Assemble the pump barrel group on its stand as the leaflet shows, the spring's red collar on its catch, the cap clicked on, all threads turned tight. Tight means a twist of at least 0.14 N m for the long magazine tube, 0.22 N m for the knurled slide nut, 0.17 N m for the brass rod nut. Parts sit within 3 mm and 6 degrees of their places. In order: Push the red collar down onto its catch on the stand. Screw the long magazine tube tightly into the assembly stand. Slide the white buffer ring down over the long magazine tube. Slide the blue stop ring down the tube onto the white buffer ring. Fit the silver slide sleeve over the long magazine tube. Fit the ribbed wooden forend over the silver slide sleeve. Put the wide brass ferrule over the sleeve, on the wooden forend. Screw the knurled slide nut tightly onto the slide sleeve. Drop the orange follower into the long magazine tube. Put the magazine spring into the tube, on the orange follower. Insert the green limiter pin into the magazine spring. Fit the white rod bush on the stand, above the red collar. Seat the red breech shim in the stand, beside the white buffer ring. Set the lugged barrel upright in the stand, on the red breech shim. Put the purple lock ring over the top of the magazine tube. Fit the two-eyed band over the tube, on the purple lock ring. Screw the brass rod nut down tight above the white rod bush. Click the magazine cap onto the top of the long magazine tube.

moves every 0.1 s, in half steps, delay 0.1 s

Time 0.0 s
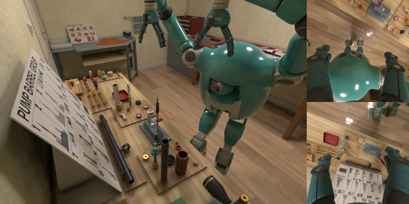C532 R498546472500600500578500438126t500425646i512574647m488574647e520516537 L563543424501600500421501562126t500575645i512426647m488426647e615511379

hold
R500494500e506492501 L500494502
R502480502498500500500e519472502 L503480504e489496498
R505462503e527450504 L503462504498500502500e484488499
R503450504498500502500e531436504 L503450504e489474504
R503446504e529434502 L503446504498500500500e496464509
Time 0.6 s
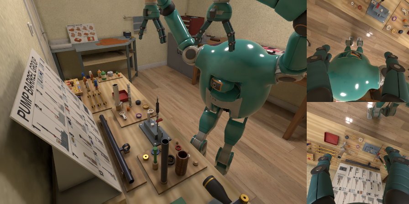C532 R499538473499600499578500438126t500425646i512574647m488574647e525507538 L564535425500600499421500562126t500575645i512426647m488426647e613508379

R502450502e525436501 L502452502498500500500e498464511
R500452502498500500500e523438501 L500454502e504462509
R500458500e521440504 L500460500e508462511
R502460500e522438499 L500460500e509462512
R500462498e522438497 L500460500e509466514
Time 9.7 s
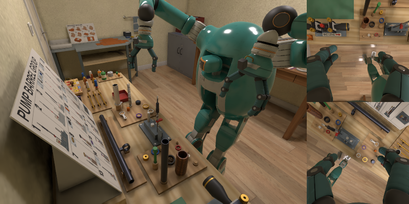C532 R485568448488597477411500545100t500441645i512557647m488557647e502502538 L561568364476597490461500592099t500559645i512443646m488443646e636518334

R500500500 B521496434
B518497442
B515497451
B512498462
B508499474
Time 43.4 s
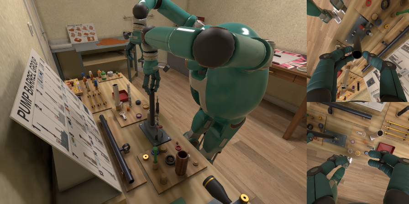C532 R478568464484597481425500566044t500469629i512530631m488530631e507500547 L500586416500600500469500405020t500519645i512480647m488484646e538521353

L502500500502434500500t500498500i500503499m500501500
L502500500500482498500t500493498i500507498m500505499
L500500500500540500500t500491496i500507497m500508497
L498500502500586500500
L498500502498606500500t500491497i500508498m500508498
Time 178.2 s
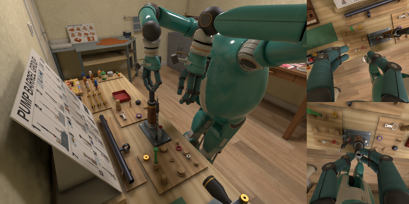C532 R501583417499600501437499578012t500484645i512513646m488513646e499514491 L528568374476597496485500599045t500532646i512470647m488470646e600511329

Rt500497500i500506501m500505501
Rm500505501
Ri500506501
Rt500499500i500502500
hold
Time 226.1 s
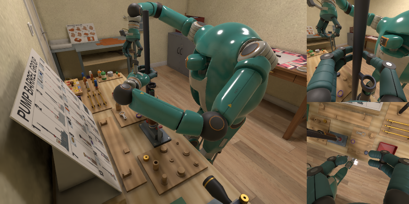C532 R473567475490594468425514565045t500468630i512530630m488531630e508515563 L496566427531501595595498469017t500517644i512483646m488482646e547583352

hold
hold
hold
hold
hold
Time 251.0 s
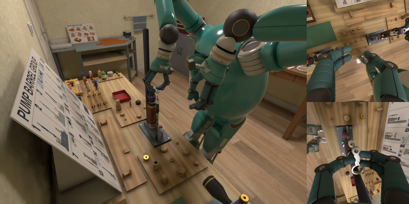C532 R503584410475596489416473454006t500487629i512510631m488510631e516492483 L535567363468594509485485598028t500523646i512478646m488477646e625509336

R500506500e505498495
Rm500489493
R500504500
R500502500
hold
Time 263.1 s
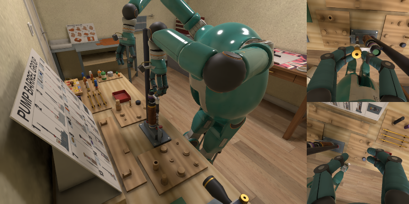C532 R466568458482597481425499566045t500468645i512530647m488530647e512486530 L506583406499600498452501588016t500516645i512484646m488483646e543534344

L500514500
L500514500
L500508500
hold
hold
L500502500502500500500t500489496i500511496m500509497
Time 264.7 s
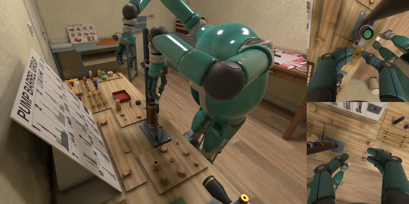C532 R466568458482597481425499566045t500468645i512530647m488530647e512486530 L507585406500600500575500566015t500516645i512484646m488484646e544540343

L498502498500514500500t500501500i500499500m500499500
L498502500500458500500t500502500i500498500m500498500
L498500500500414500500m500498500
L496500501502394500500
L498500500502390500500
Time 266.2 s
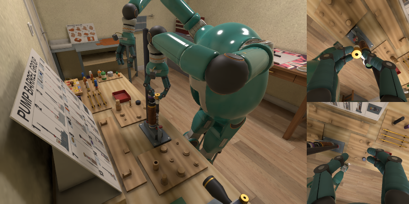C532 R466568458482597481425499566045t500468645i512530647m488530647e512486530 L506585405500600500400500509021t500519645i512482646m488481646e545534342

L500500500502390500500
L500500498502390500500
L500500498502388500500
L500500500502396498500t500497500i500499500m500503500
L500500500500436500500t500495498i500503499m500503499
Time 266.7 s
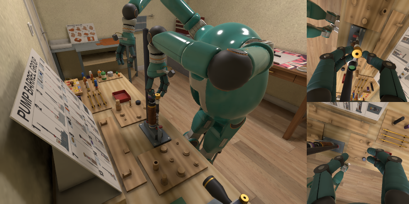C532 R466568458482597481425499566045t500468645i512530647m488530647e512486530 L506585405500600500434500425020t500519645i512482646m488482646e545532342

L500500500500482500500t500490497i500508498m500507498
L500500500500540500500e502496500
L500498500500586500500t500491497
L500498502498606500500t500491496i500509497m500506498
L500500502498610500500t500490496i500510497
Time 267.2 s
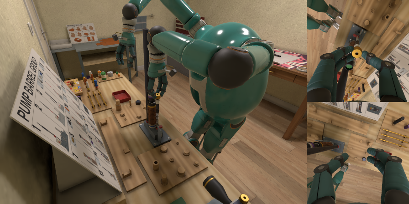C532 R466568458482597481425499566045t500468645i512530647m488530647e512486530 L506585405500600500424500435016t500517645i512482646m488484646e545532342

L500500500498610500500m500507498
L500500500498612502500
L500500500498610502500t500489496i500510497
L500500500498610500500t500488495i500512496m500509497
L500500500498610500500t500487495e498504500
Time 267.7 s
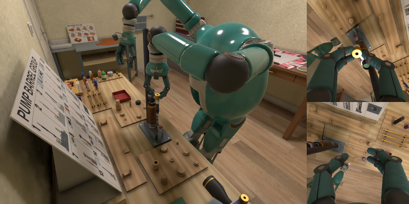C532 R466568458482597481425499566045t500468645i512530647m488530647e512486530 L506585406500600500405500533016t500516645i512483646m488485646e544535343

L500500498498610502500i500512496
L498498498498610502500
L498500498498612500500
L498500498500610500500
L498500498500610502500
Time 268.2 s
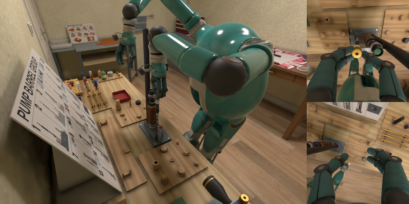C532 R466568458482597481425499566045t500468645i512530647m488530647e512486530 L507585406500600500470500595015t500516645i512483646m488485646e544537343

L498500498498610502500
L498500498498610502500e500502500
L496500501498610502500
L496500501500602502500
L496500501500564500500
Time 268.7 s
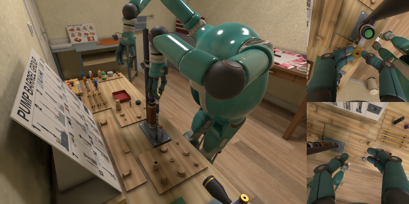C532 R466568457482597481425499566045t500468645i512530647m488530647e512486530 L507585406500600500574500568015t500517645i512483646m488485646e544540342

L496498501500522500500
L496498503500504500500
hold
Lt500490496i500508497m500506498
L498500500500500502500t500497499i500503499m500502499
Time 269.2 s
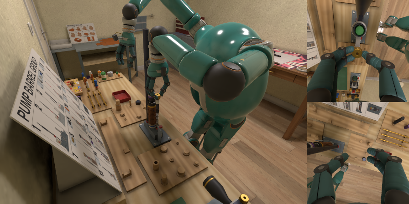C532 R466568457482597481425499566045t500468645i512530647m488530647e512486530 L507585405501600500585500552015t500517645i512483646m488485646e544540343

L498500500500494502500t500501500i500499500m500499500
L498500502500456500500t500502500i500498500m500498500
L498500502502412500500m500498500
L498500502502392500500
L498500502502392500500
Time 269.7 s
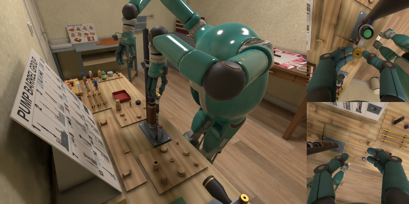C532 R465568458482597481425499566045t500468645i512530647m488530647e512486530 L507585406500600500547500588021t500520645i512482646m488483646e544539343

L498500502502390500500e500486502
L498500500502390498500
L496500501502390498500
L496500499502390500500
L498500498500390500500m500502499
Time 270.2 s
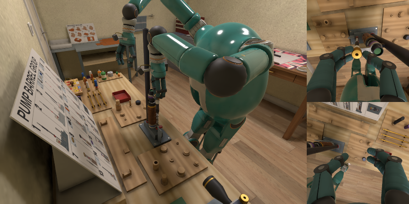C532 R466568458482597481425499566045t500468645i512530647m488530647e512486530 L506585406500600500448500586021t500520645i512481646m488481646e544536343

L498500498500390500500m500503499
L498500500502388500500
L498498498502390500500m500503499e504486499
L498500498502390500500
L498500498502390500500m500504499
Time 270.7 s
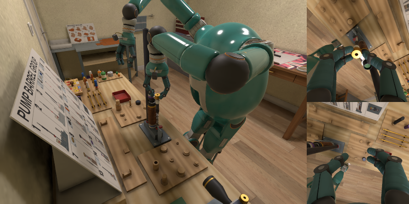C532 R466568458482597481425499566045t500468645i512530647m488530647e512486530 L506585405500600500400500498021t500519645i512481646m488481646e545534343

L500500498502390498500
L499500496502390498500i500501500
L499500496502392500500m500504499
L500500498500398500500t500497500i500499500m500500501e506484499
L500500498500432500500t500497499i500503499m500501500
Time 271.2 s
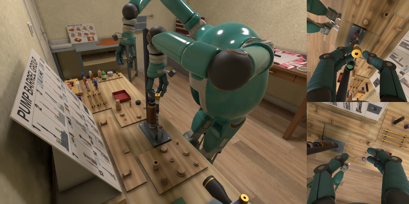C532 R466568458482597481425499566045t500468645i512530647m488530647e512486530 L506585405500600500448500414021t500519645i512480647m488482646e546531342

L500500498500482500500t500492497i500507498m500505499
L500502500500542500500t500489496i500511497m500509497
L498500500498586500500t500490496
L498500500498606500500t500492497i500509497m500506498
L500500502498610500500i500510497m500507498
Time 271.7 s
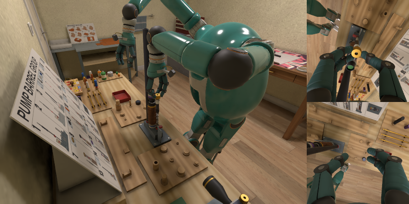C532 R466568458482597481425499566045t500468645i512530647m488530647e512486529 L506585405500600500418500443016t500515644i512481646m488484646e545532343

L500500500498610500500t500491496i500511496m500508497
L500500500498612500500t500489496i500512496m500509497
L500500500498610502500t500488495
L500500500498610502500e500504498
L500500500498610500500
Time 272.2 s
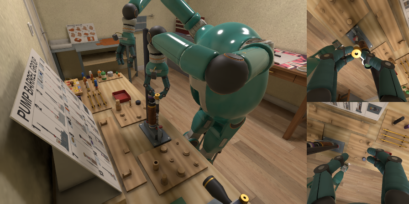C532 R466568458482597481425499566045t500468645i512530647m488530647e512486530 L506585406500600500410500543015t500515644i512482646m488484646e544535343

L500500498498610500500
L502500498498610500500
L502500498498610502500
L499500496500612502500
L499500496498610500500
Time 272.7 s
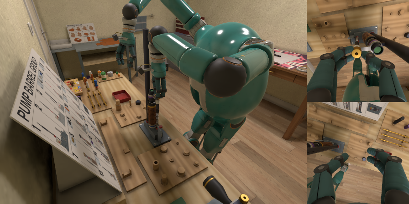C532 R466568458482597481425499566045t500468645i512530647m488530647e512486530 L507585406500600500490500600015t500516644i512482646m488484646e544538343

L499500496498610500500
L499500496498610502500e502502498
L499500496500610502500
L497500496500602500500t500490497i500508498m500506498
L498500498498566500500t500497499i500503499m500502499
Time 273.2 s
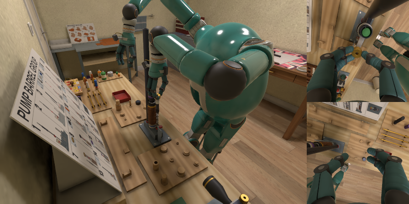C532 R466568458482597481425499566045t500468645i512530647m488530647e512486530 L507585406501600500579499561016t500516645i512483646m488485646e544540342

L498500500498518502500t500501500i500499500m500499500
L498500500500460500500m500498500
L496500503502412500500i500499500
L496500503502392500500
L496500503502390500500
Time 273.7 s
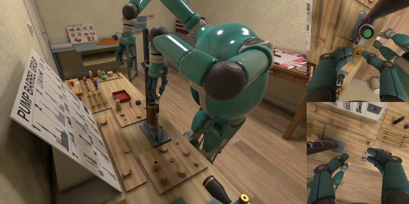C532 R466568458482597481425499566045t500468645i512530647m488530647e512486530 L507585406500600500547500588020t500519645i512481646m488482646e544539343

L498500500502390500500e502486500
L498500500502390500500m500501500
L498500500502390500500t500498499m500502500
L498500498502390498500
L498500498502390498500m500503499
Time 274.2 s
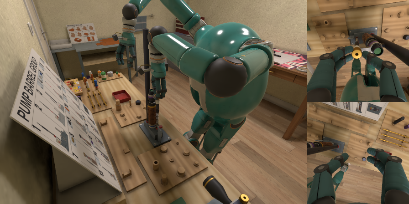C532 R466568458482597481425499566045t500468645i512530647m488530647e512486530 L506585406500600500448500586019t500518645i512481646m488482646e544537343

L498500498500388500500
L498500498500390500500m500503499
L498500498502390500500e504486499
L498500498502388500500i500501500m500504499
L498500498502390500500
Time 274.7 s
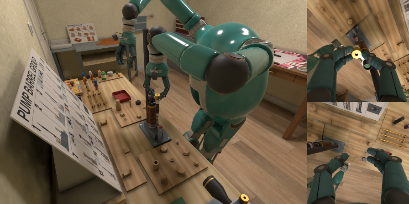C532 R466568458482597481425499566045t500468645i512530647m488530647e512486530 L506585405500600500400500499019t500518644i512481646m488481646e545534342

L500500498502390498500m500505498
L499500496502390500500
L499500496502388500500
L500500498502398500500i500502499m500502499e504486499
L500500498500434500500t500495499i500506498m500505499
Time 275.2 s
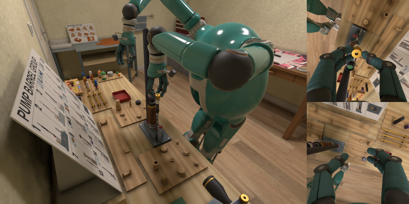C532 R466568458482597481425499566045t500468645i512530647m488530647e512486530 L506585405500600500448500414019t500517644i512481647m488483646e546531342

L500500498500482500500t500489497i500511497m500508498
L498500500500540500500t500488495i500512496m500510497
L498500500498586500500t500488495i500513496m500510497
L498500500498608500500t500493497i500510497m500506498
L498500502498610500500
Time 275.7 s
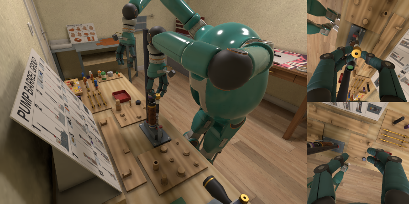C532 R466568458482597481425499566045t500468645i512530647m488530647e512486530 L506585405500600500417500444015t500515644i512481647m488484646e545533342

L500500500498610500500t500492497i500511497m500508498
L500500500498610500500t500490496i500512496m500509497
L500500500498610502500t500488496i500513496m500510497e500504502
L500500500498610502500
L500500500498610500500t500488495
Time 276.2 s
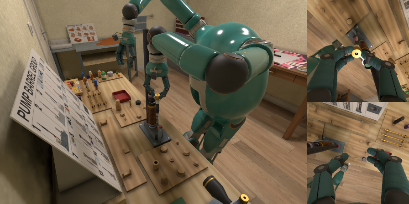C532 R466568458482597481425499566045t500468645i512530647m488530647e512486530 L506585406500600500409500542015t500516645i512482647m488484646e545535343

L500502500498610500500
L500502498498610502500
L500500498498612502500
L500500498498612500500
L500502498498610500500
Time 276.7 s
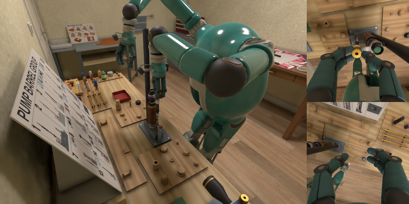C532 R466568458482597481425499566045t500468645i512530647m488530647e512486530 L507585406500600500491500600015t500516645i512483647m488485646e544538343

L500502498500610500500e502502498
L500500498500610502500
L499500496498610502500
L498500498498602502500
L498500498500564500500
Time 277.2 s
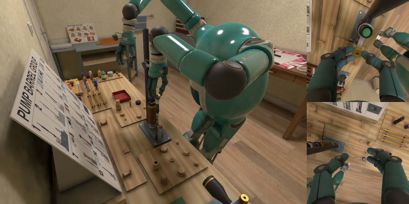C532 R466568458482597481425499566045t500468645i512530647m488530647e512486530 L507585406500600500579500561015t500517645i512483647m488486646e544540342

L498500500500524500500i500511496m500507497
hold
hold
Lt500490496i500508497m500505498
L498500500500494500500t500496499i500503499m500502500
L498500500500456500500t500501500i500499500m500499500
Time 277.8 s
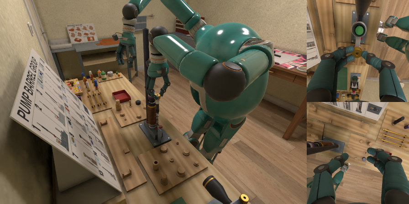C532 R466568458482597481425499566045t500468645i512530647m488530647e512486530 L507585405500600500585500552016t500517645i512483647m488485646e544540342

L496502503502412500500t500502500i500498500m500498500
L496502503502392500500
L498500502502390500500
L498498502502390500500e500486500
L498500500502390500500
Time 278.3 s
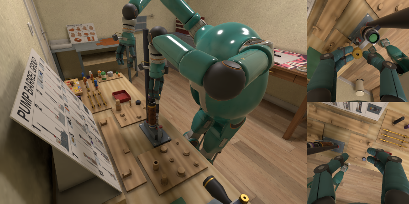C532 R465568458482597481425499566045t500468645i512530647m488530647e512486530 L507585406500600500528500596021t500520645i512481647m488482646e544539343

L498500500502390498500
L498500500502390498500m500502500
L496500501500388500500m500502499
L496500499500388500500t500499500
L498500498502392500500m500503499e504486499
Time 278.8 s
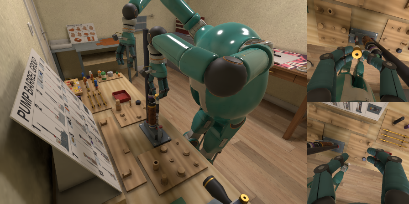C532 R466568458482597481425499566045t500468645i512530647m488530647e512486530 L506585406500600500431500572021t500519645i512481647m488482646e544536343

L498500498502390500500
L498500498502390500500m500504499
L498500498502388500500m500505499
L500500498502390498500
L500500498502390498500
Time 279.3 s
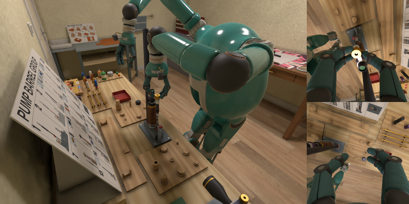C532 R466568458482597481425499566045t500468645i512530647m488530647e512486530 L506585405500600500402500478020t500518645i512480647m488482646e545534342

L499500496502388500500m500504499
L501500496500396500500t500498501m500501500
L501500496500434500500t500496499i500505499m500503500e504488499
L500500498500482500500t500491497i500509497m500507498
L498500500500540500500t500489495i500511496m500510496
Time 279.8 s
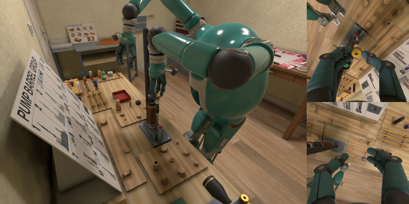C532 R466568458482597481425499566045t500468645i512530647m488530647e512486530 L506585405500600500457500410018t500517645i512481647m488483647e546531342

L498500500498588500500t500489495i500511496m500511496
L498500500498606500500t500493498i500508498m500507498
L498500500498610500500t500492497i500509497
L498500500498612500500t500491496i500510497m500509497
L500500502498612500500t500489495i500512496m500510496
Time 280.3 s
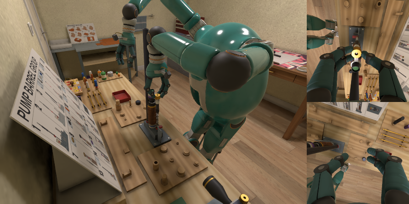C532 R466568458482597481425499566045t500468645i512530647m488530647e512486530 L506585405500600500404500471016t500515645i512481646m488484646e545534343

L500500500498612502500e500504500
L500500500498610502500
L500500500498612500500
L500500500498612500500i500511496
L500500498500610500500
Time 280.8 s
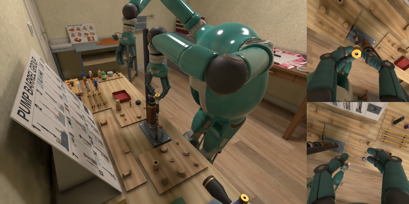C532 R466568458482597481425499566045t500468645i512530647m488530647e512486530 L506585406500600500426500568015t500515644i512482646m488484646e544536343

L500500498500612502500
L500500498498610502500
L500500498498610502500e500502500
L500500498498610500500
L500500498498612502500
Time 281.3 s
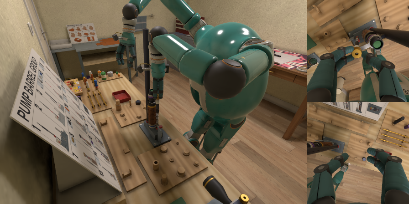C532 R466568458482597481425499566045t500468645i512530647m488530647e512486530 L507586406500600500510500599015t500516644i512482646m488485645e544538343

L499500496498612502500
L499500496498604500500t500491497i500507498m500507498
L498500498500566500500t500497499i500502499m500502499
L498500500500518500500t500501500i500499500m500499500
L498500500500460500500i500498500m500498500
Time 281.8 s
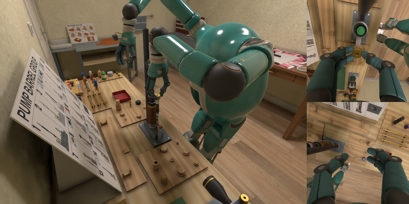C532 R466568458482597481425499566045t500468645i512530647m488530647e512486530 L507586405500600500585500553017t500517645i512482646m488485646e544540342

L498500502502414500500i500499500
L496500503502396500500
L498500502502392500500i500501500e500486502
L498500502502388500500
L498500500502390498500t500498499m500501500
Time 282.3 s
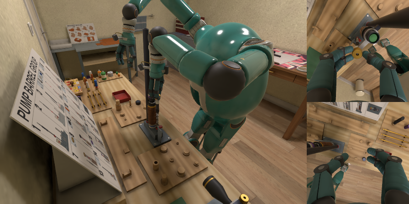C532 R466568458482597481425499566045t500468645i512530647m488530647e512486530 L507585406500600500518500598020t500519645i512481646m488482646e544538343

L496500499502390498500m500502500
L496500501500390500500
L498500498500390500500m500503499
L498500498502390500500e504486499
L498500498502390500500
